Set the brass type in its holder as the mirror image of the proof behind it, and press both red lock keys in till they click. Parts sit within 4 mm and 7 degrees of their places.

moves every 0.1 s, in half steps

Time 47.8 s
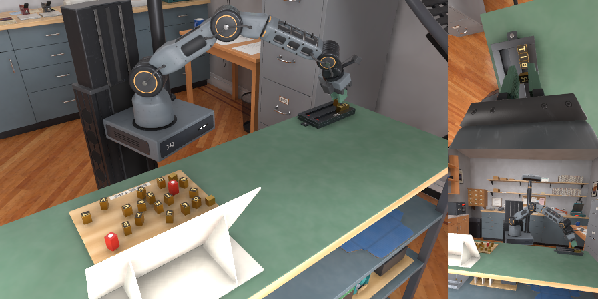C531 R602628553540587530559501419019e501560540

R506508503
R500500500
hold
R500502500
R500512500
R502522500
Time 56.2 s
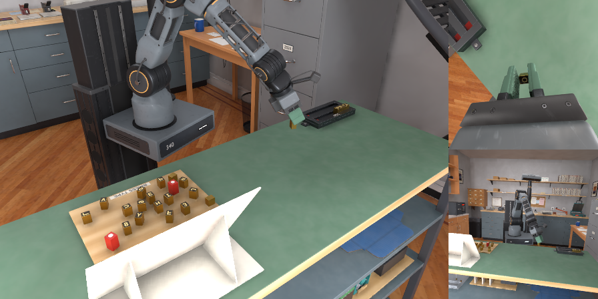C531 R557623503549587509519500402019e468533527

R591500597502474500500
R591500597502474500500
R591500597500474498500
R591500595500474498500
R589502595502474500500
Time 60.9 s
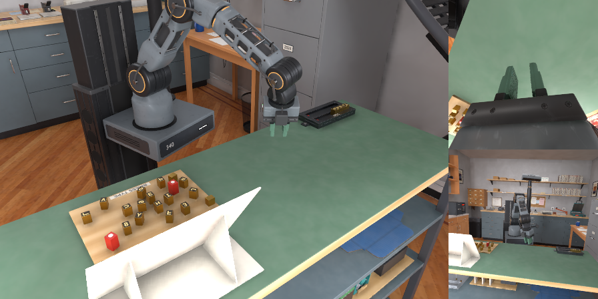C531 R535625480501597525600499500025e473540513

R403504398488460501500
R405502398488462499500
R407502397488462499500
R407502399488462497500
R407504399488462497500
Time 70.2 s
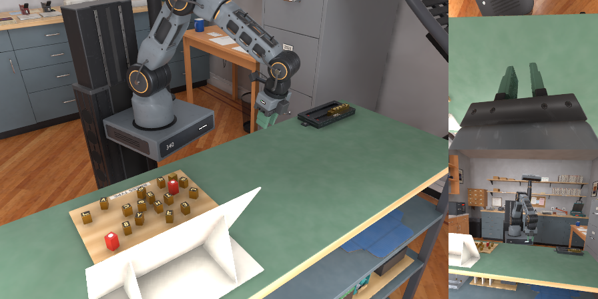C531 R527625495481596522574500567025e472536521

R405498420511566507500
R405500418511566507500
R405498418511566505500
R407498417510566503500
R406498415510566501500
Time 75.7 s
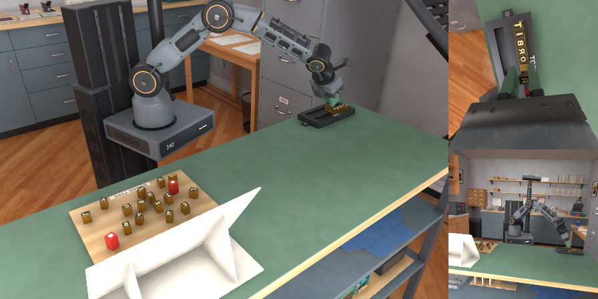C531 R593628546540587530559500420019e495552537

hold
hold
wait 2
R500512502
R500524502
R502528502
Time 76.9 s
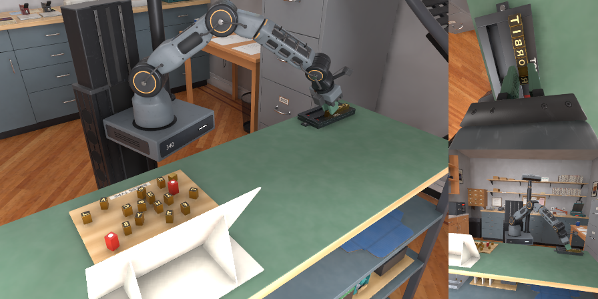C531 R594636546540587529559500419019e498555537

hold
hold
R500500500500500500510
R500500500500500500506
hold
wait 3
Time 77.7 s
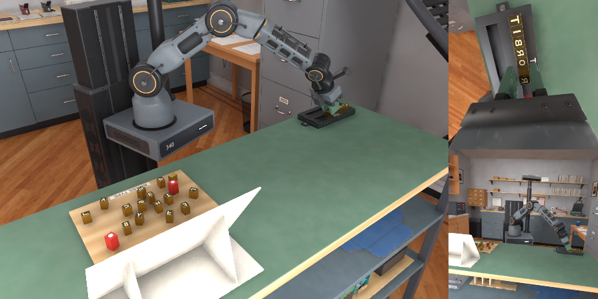C531 R594636546540587529559500419025e498555537

R498484498
R498458498500498500500
R476444484500488500500
R437448460500472500500
R405462440500460500500
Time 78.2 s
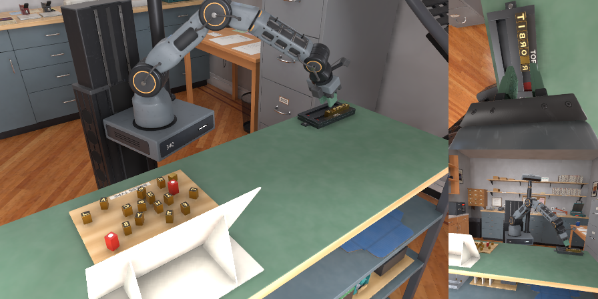C531 R587626542537587533567500425025e492549535

R390482431500452500500
R388496430502448502500
R386500428502448502500
R383500426500450502500
R381502426500448502500
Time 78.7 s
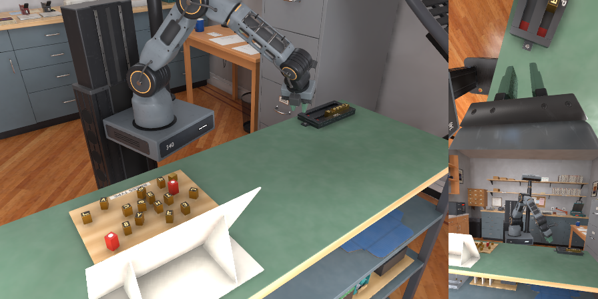C531 R557623522519587546593500462025e479539525

R383502424500448502500
R385502424500448500500
R383500424500448500500
R383500424500448502500
R383500422498448502500
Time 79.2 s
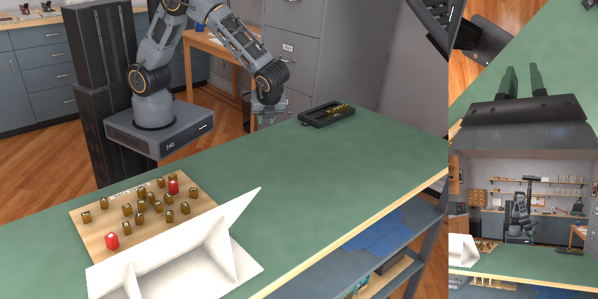C531 R530624503499586550600499504025e469536518

R383502422498448502500
R383502422500448502500
R385500422500450502500
R385500420500450502500
R385500418498448502500
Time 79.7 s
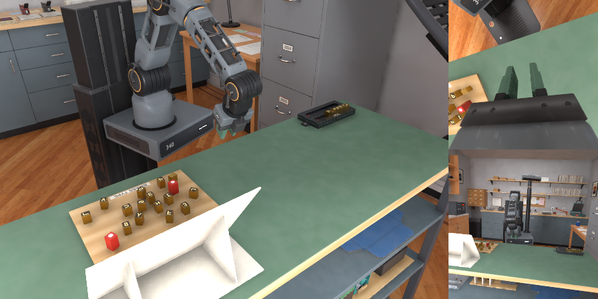C531 R496624480474587543585499553025e461535512

R385502418498448502500
R385502418500448500500
R387500418500448502500
R387500418498448502500
R387502418498448500500
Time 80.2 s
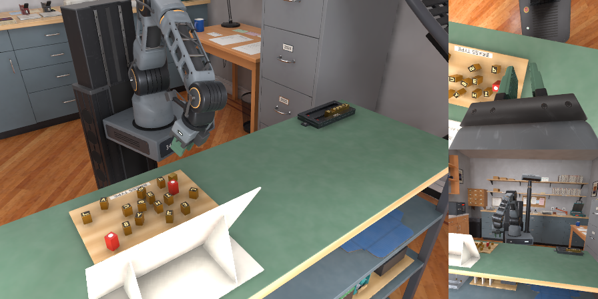C531 R466624457458587526552499586025e453535507

R386502416500448500500
R388500415498448502500
R390500415498448502500
R392504415498448500500
R395510417498450500500
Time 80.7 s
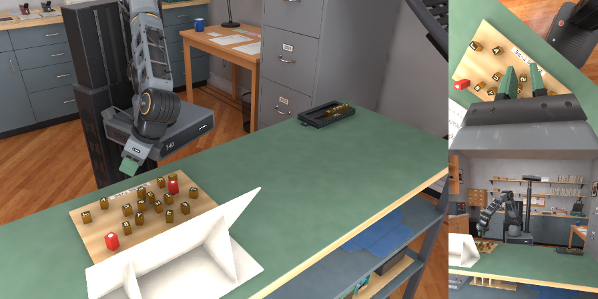C531 R437624434451587504507499600025e444536502

R410520431498458502500
R438534450498470502500
R467532471498482500500
R487518489
hold
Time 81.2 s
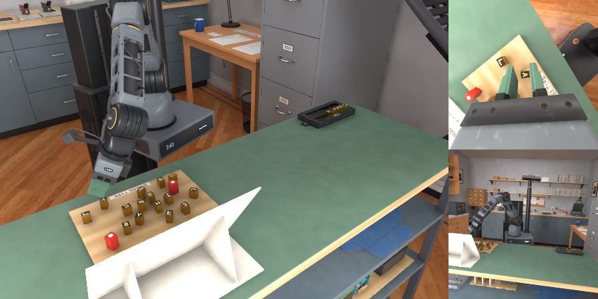C531 R422630422451587492484500599025e439539496

hold
hold
R500514498
R500528498
R498532498
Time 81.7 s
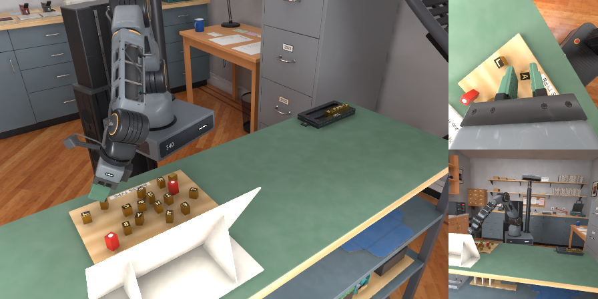C531 R422634422451587492484500599025e439540494

R498524500
R500516500
R502508500500502500475
hold
R500500500
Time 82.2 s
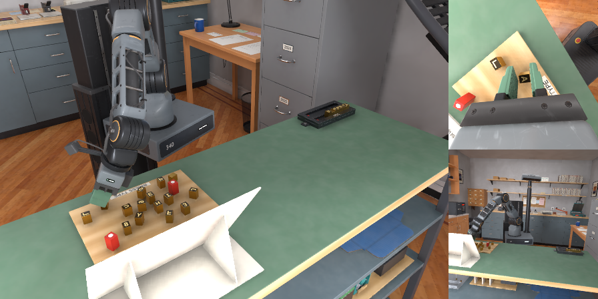C531 R422637422451587492484500599025e440542493

hold
hold
hold
R500496500
R500472500
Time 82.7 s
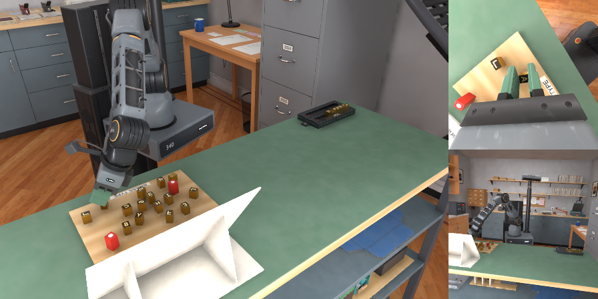C531 R422636422451587492484500599019e439542493

R506446503500502500500
R533434527500516500500
R566440551500530500500
R590462569502542502500
R601484578502548502500
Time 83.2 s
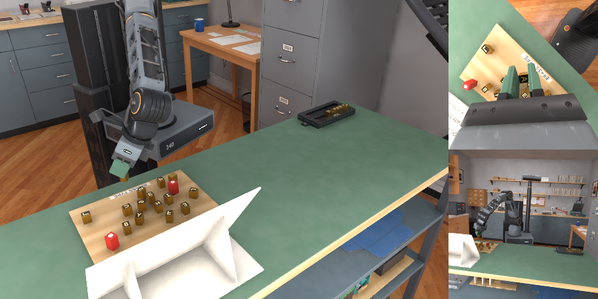C531 R434623432450587501504501600019e443536502

R607498581502550500500
R610500585500552500500
R610500585500552500500
R609500583502552498500
R609502581502552498500
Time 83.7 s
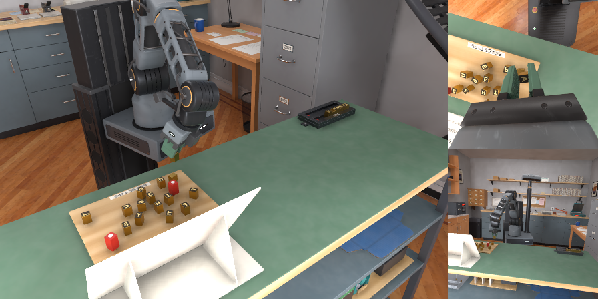C531 R466622457457587526552501585019e452534507

R611502583502552500500
R613500582502552500500
R613500580502552500500
R613500580502552500500
R613502578500552498500
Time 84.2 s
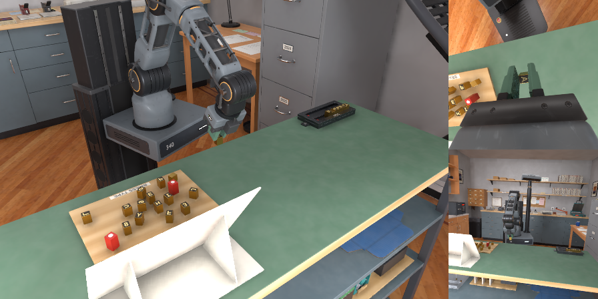C531 R496622479473587543585501552019e460535511

R613502578500552498500
R615500578500552500500
R615500578502552500500
R615500576502552498500
R615500574500554498500
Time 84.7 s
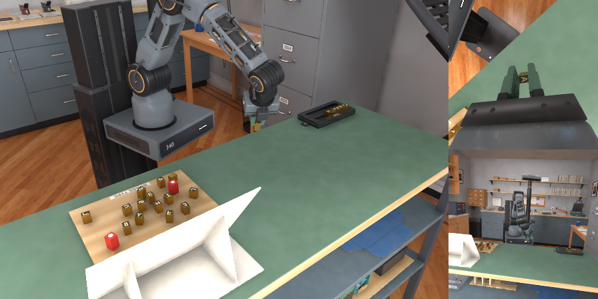C531 R526622501496587550600500507019e468536517

R615500574500554498500
R615502576500552500500
R615502574500552500500
R616500572500552498500
R616500572500552498500
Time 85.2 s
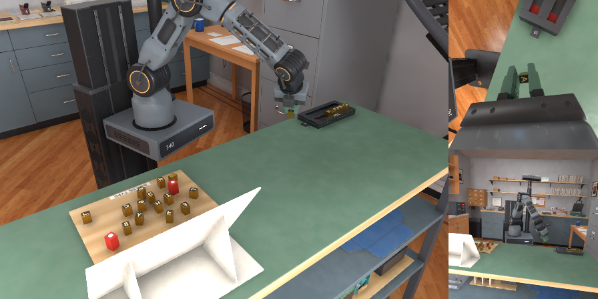C531 R556622521519587546592500461019e476538524

R614500572500552498500
R614502572500552498500
R612506570500552498500
R606514565500548498500
R580524550500538498500
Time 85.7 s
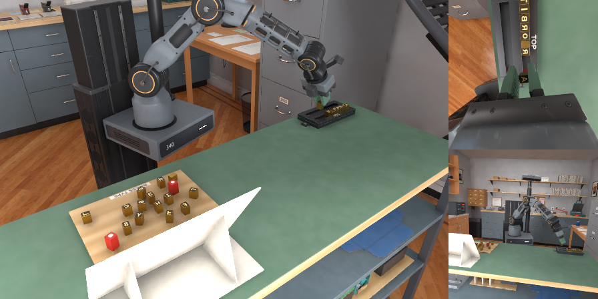C531 R585625540537587533566500425019e489546533

R550532531500524498500
R524522514502512498500
R508510503
R502500500500502500500
R500500498
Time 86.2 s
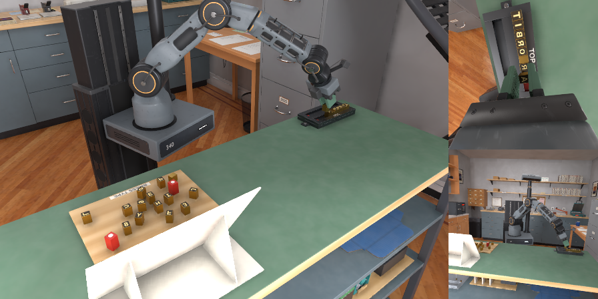C531 R590628543540587530559500420019e493550536

hold
hold
hold
R500512500
R500524500500502500500
R500528500
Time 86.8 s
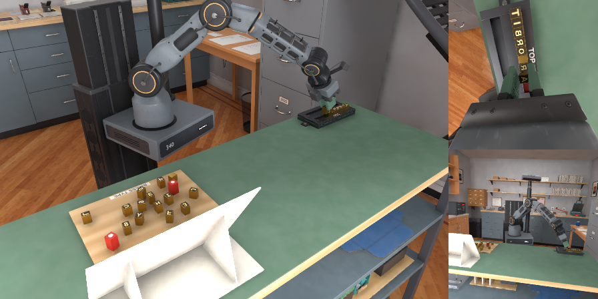C531 R590631543540587530559500419019e494551536

R500522500
R502518500
R500516500
R500510500
hold
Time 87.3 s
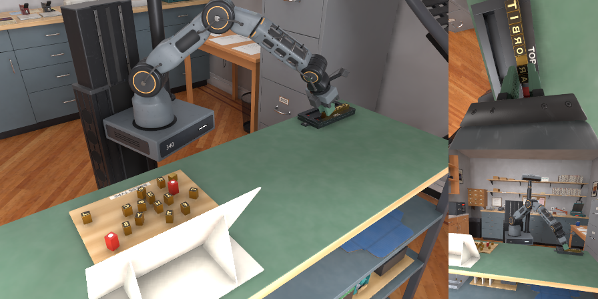C531 R590636543540587530559500419019e495553536

R500500500
hold
R500500500500500500510
R500500500500500500506
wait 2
R500496500
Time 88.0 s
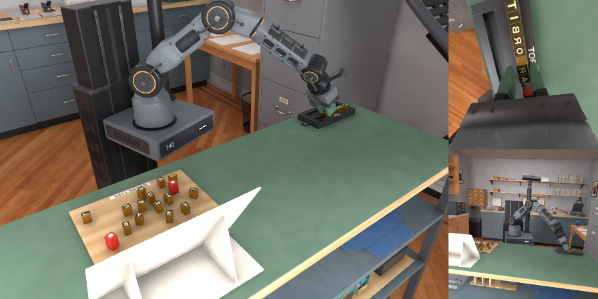C531 R590636543540587529559500419025e495553536

R498472498
R491448491
R464442462500504500500
R436454430500510500500
R418472410500512500500
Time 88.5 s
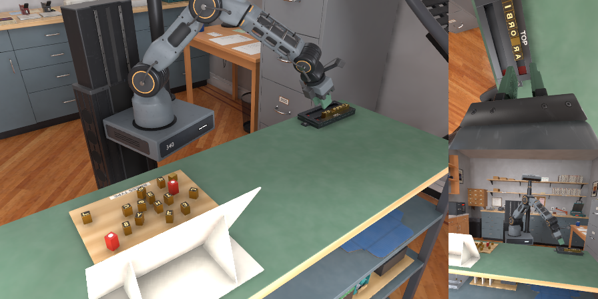C531 R580624533542586527555500416025e487544533

R409490403500512500500
R407500401500514500500
R405500402500514502500
R407500401500512502500
R407502401500512502500
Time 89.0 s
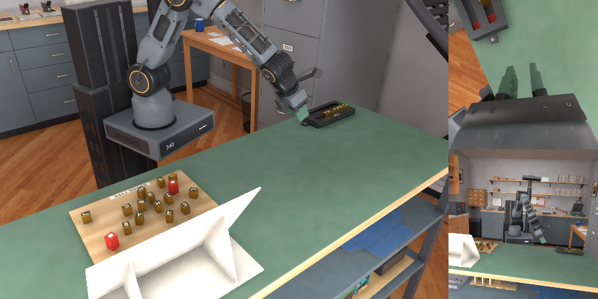C531 R556623505545586523544500410025e471535526

R407502401500514502500
R407502401498514500500
R409502401498514500500
R407502401500512502500
R407502399500512502500
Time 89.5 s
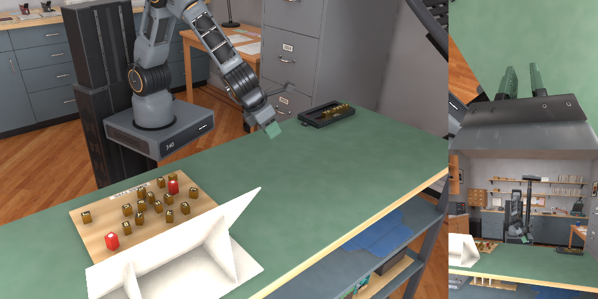C531 R531623478548586517533500406025e459531519

R407502399500514502500
R407502399498514500500
R407502399498514500500
R407502399500514502500
R407500399500512502500
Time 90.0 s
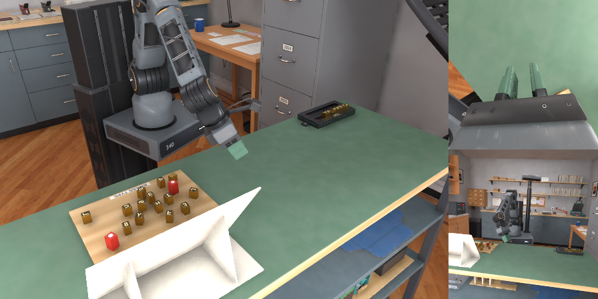C531 R507624451549586511520500402025e452533510

R407502399500512500500
R407502399500514500500
R407502399498514502500
R409502401498514502500
R409508401500514500500
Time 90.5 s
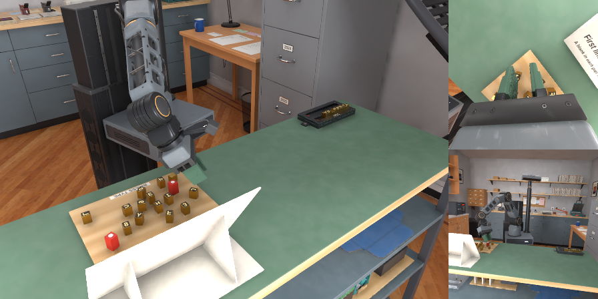C531 R482624424550587504508500400025e444539496

R414516407500512500500
R434530431498508500500
R459536456498506500500
R482526480
hold
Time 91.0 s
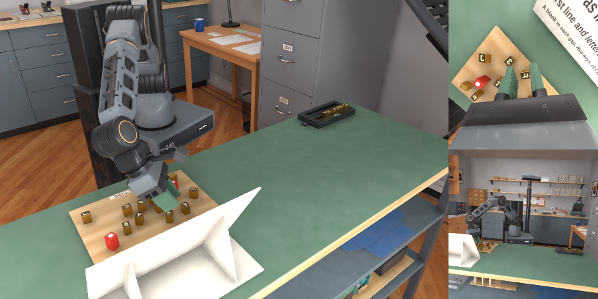C531 R470630410550586501502500400025e439549485

hold
hold
R500516500
R500528500
R500530500
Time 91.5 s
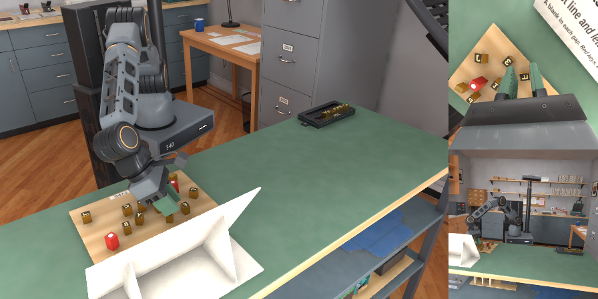C531 R470633410550587501502500400025e439550484

R500524502500502500500
R500516502
R500508500500500500475
hold
hold
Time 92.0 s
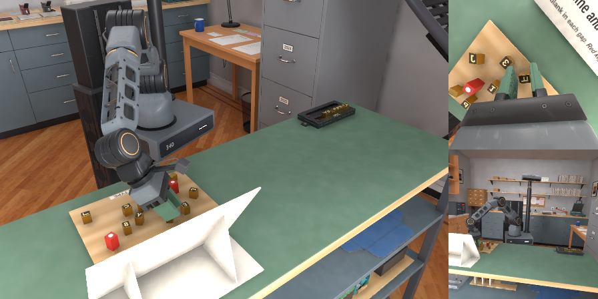C531 R470637410550587501502500400022e439551483

hold
hold
hold
R500496500
R500472500
R507446505
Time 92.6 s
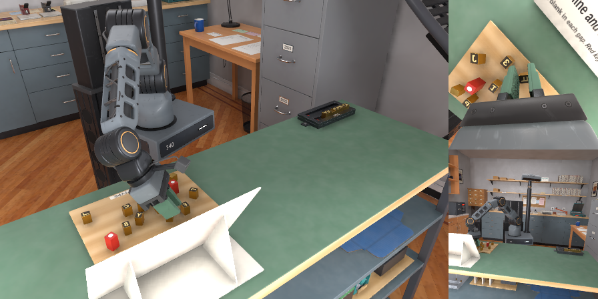C531 R470635410550586501502500400019e439550484

R529434531500496500500
R557440560500490500500
R577462582500488500500
R586484593502488500500
R589496597502486500500
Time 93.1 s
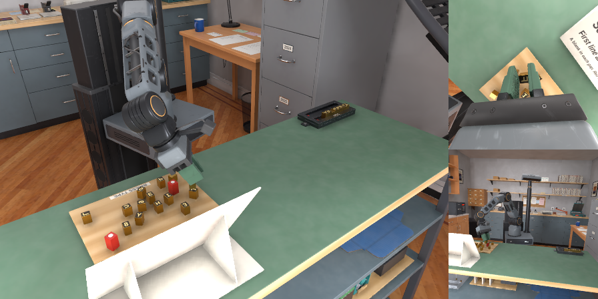C531 R485623427550587505509500400019e444539497

R591500599500486500500
R591500599500486500500
R591500597500486500500
R591500597502486500500
R591500599502486500500
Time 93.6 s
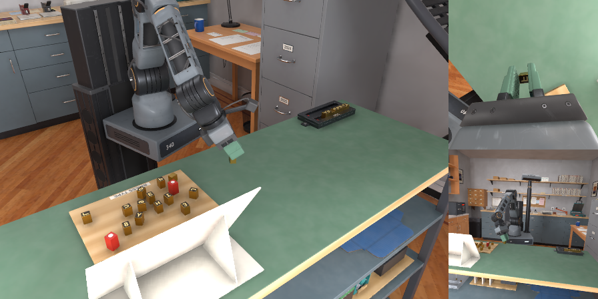C531 R509623454548587511522500403019e451532511

R591498599500486500500
R591498597500486498500
R591500597502486498500
R591500597502486500500
R591500597500486500500
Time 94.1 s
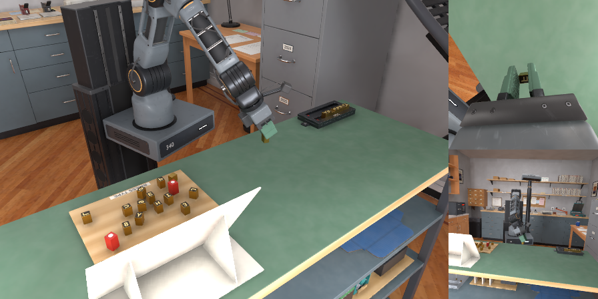C531 R533623482546587517535500406019e459531520

R591500597500486498500
R593498597500486498500
R593500597500488500500
R591500597502488500500
R591500597502486498500
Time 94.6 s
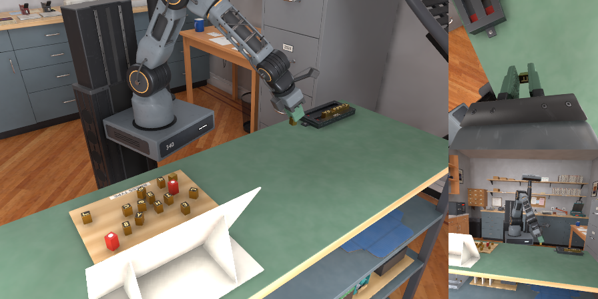C531 R555623506544587522545500411019e470534526

R593500597500486498500
R593500597500486500500
R591506597500486500500
R586512589502488498500
R566526567502490498500
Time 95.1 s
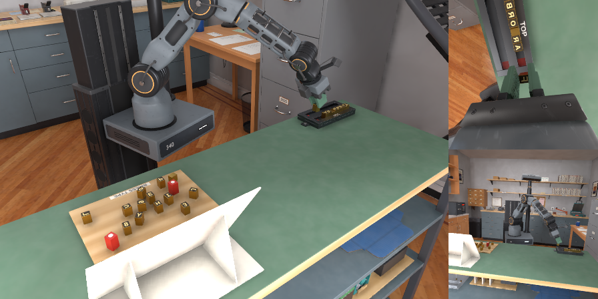C531 R581624535540587528557500418019e485543533

R541534542
R520524520
hold
hold
hold
hold
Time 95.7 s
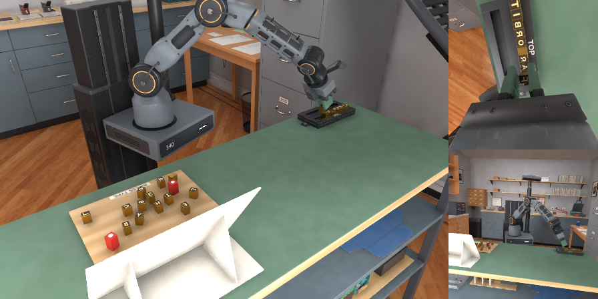C531 R586629541540587530559500419019e491547535

hold
hold
R502500498
hold
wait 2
R500510500
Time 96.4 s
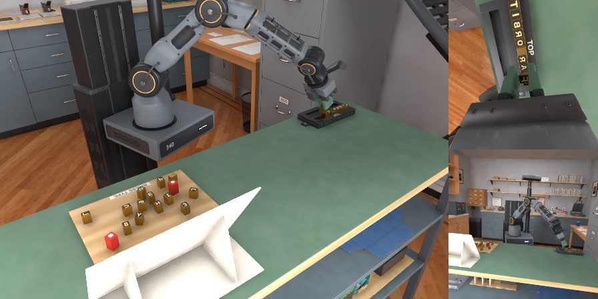C531 R586629541540586530559500419019e491548535

R500522500
R500526500
R500522502
R502520502
R502516502
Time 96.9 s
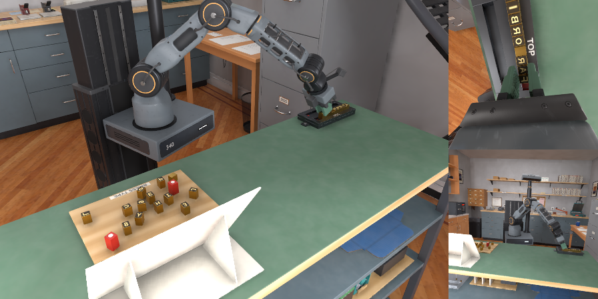C531 R587635541540587530559500419019e493550535

R502510500
hold
hold
R500502500500500500510
R500502500500500500506
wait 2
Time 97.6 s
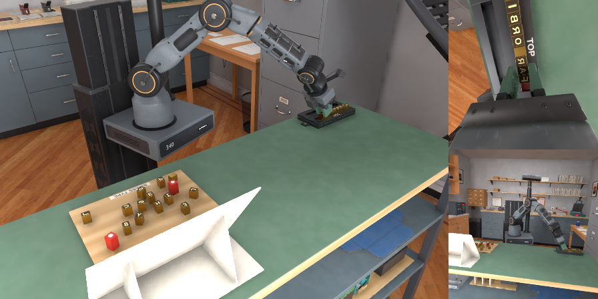C531 R587636541541586530559500419026e494551535

R500500500
hold
R498484500
R498456498500498500500
R476440480500486500500
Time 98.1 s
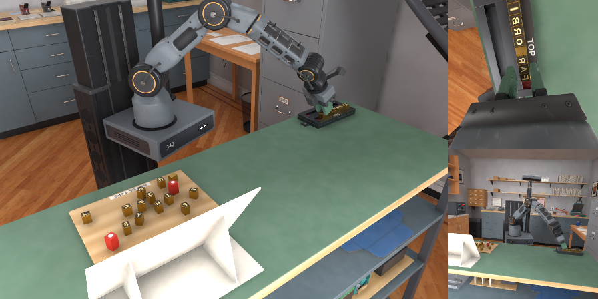C531 R586632541540586530559500420025e492549535

R440446448500466500500
R411464423500450500500
R400484414500440500500
R396496413500438502500
R392500409500438502500
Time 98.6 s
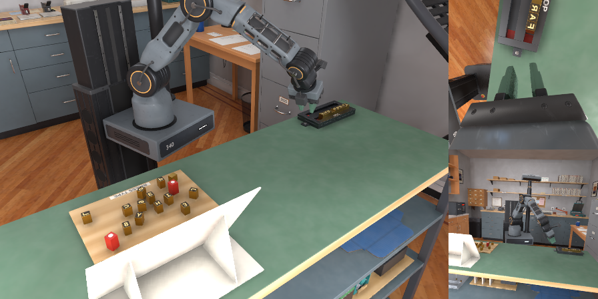C531 R567624524526587543586499448025e482542525

R389502407500438502500
R391502407500438500500
R393502407500438500500
R391500407500438502500
R391500405500438502500
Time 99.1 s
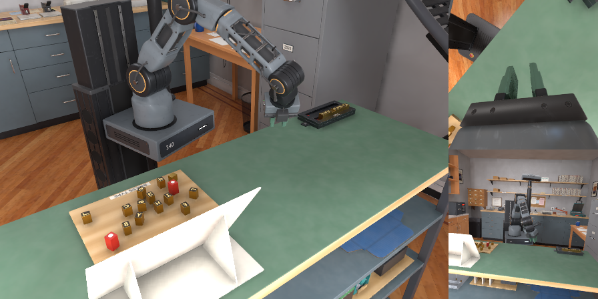C531 R536624496497587550600499508025e476542514

R391502403500438502500
R393502403500438502500
R393502403500438502500
R393502401498438502500
R393500401498438502500
